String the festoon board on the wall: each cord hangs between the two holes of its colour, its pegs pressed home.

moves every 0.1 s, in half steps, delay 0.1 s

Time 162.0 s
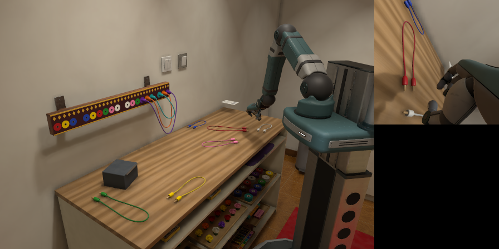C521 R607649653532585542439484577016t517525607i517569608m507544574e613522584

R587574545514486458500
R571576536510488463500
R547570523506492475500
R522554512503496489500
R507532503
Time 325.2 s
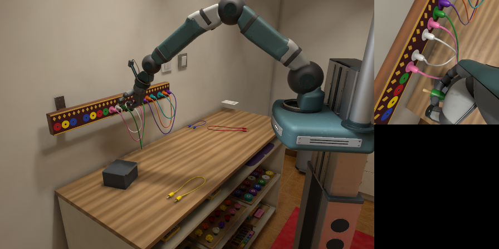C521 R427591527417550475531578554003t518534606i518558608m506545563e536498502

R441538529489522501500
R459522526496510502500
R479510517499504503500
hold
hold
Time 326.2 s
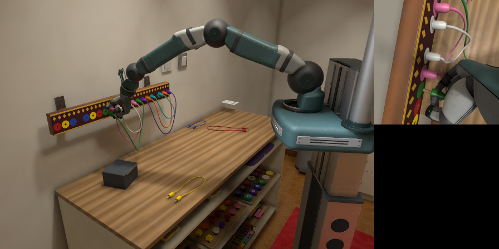C521 R413600533413548486540583539003t518534606i518559608m506545563e526515505

R498502501503490488500
R496504502505480478500
R495504504504484485500
R494504505502494495500
R495502504
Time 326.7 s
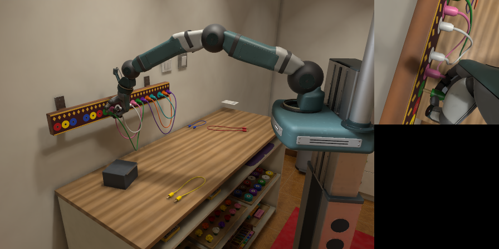C521 R413600533420557479544578545003t518534606i518559608m506545563e524520505

R494500505
hold
hold
hold
hold
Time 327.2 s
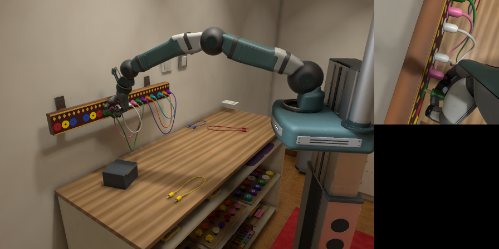C521 R412600534421557479544578545003t518534606i518559608m507545563e523522506

hold
hold
Rt502517491i504483490
Rt503524485i505476483
R499500503t504525484i506476482
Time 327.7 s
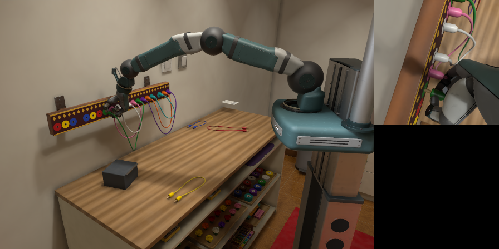C521 R412600534421557479544578545002t518534606i518558608m507545563e523522506

R498500505i506476482
R495498507500502500500
R493498508t504526483m500500499
R489500510
R490500511
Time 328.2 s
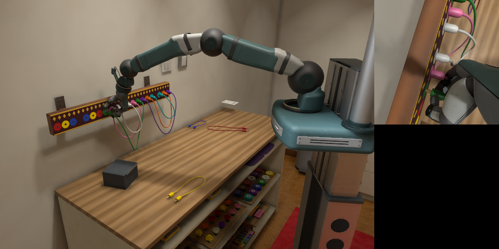C521 R411600534421557480545578544002t518534606i518558607m507545563e523523506

R489500510
R491500509
R491500509
R491500509
hold
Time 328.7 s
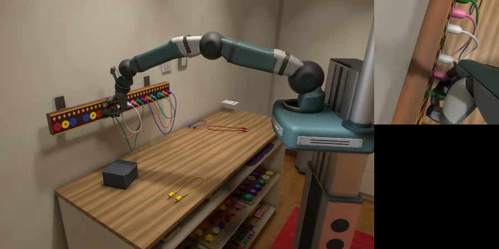C521 R410600536421557480545578544002t516535606i518558608m507545562e522526507

hold
hold
hold
R497500504t505525483
R500500500t504520488i504480487m500500502
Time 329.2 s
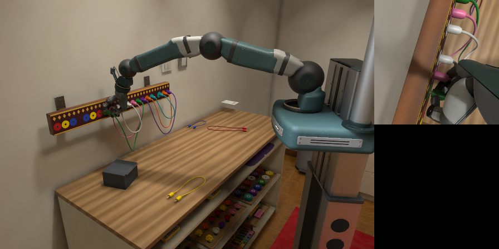C521 R410600536421557480545578544002t516535606i518558608m507545562e522526507

R500500500t502506495i501494495m500499506
R502500499t501494500i499508500m500501508
R510500493t501491501i499510500m500499509
R522502485500498500500t500489502i499510500m500498505
R525498479t500494501i499508500m500499504
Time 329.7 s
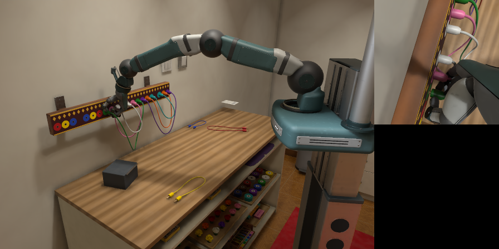C521 R411600535420557480545578544009t517530606i518564607m507544571e523523506

R523496478500498500500t500499500i500502500
R510490480499496498500t500501499i500499500
R498482483
R494484487500498500500
R492488493i500499500
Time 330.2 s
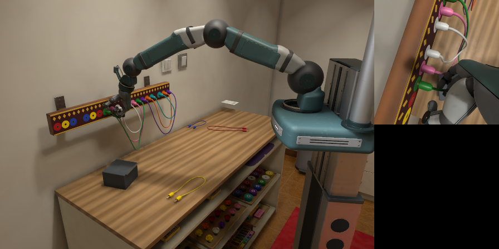C521 R415597530421557478544578545016t517525606i517569607m507543574e525515504

R487494502
R483500511
R480502514
R478502515
R477500516501502502500i500498501
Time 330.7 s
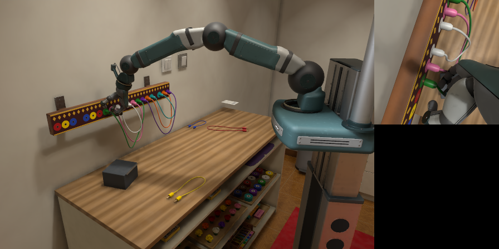C521 R413596530421558478544577545016t517525606i517570607m507543574e524519504

R474500519
R475502521i500497502
Ri500496501
R480500514i500496502
hold
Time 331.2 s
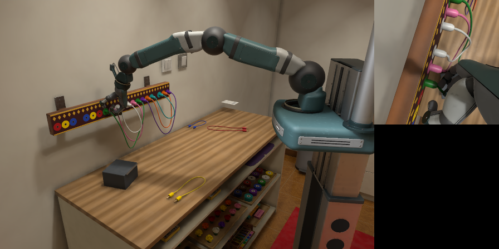C521 R412596531421558479545577544017t517525606i517571607m507543574e523522505

Ri501495501
Ri501495501
hold
R477500513i501494501
hold
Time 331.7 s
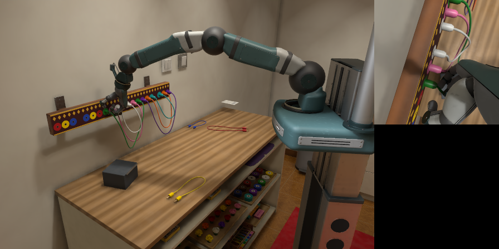C521 R412596531421558479546577544017t517525606i517570607m507543574e523522505

R477500513
R494498505
R516496497502496504500i501494501
R540490500
R562480512503500501500i501495498
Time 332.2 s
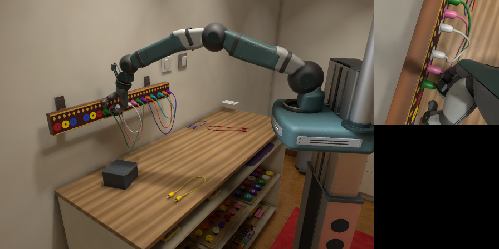C521 R413595531421557479545578544016t517525606i517568610m507543574e525517504

R583474524504500500500i500500498
R600474536506498499500i500503499
R612480548508492498500i499504500
R622488559512490497500
R624498567513488496500
